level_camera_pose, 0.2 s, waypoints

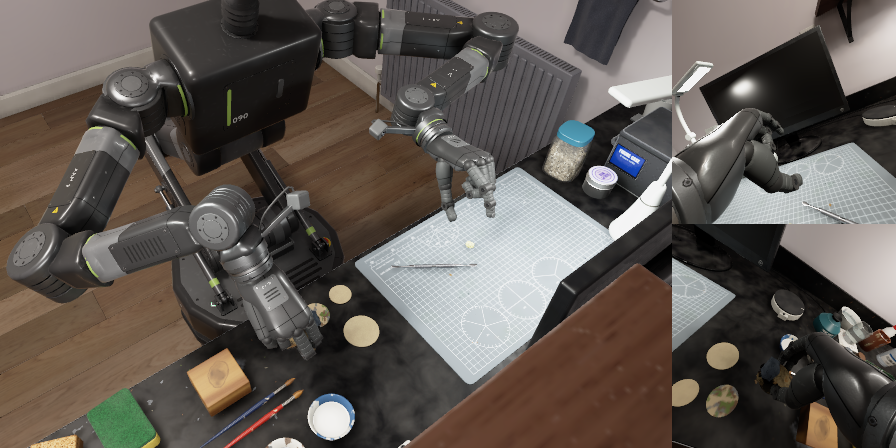R -56 712 421, 11 99 10, 56 2 -83, 29, tips 15 23 125, 24 67 126, 6 67 125, -10 43 56, -22 42 51. L 222 658 618, 22 70 -68, -53 67 52, 47, tips 15 -4 124, 15 -89 124, 6 -44 74, -10 -40 66, -21 -39 60. Camera 794, 0 74 67, 100 0 0
R486678355511599510556502417029t500500500i500500500m500500500r500500500l500500500 L555664404522570432447567552047t500500500i500500500m500500500r500500500l500500500

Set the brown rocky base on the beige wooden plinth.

R475678350510599509557502418014t503516496i498490497m500494498 L555664404521570432447567553047
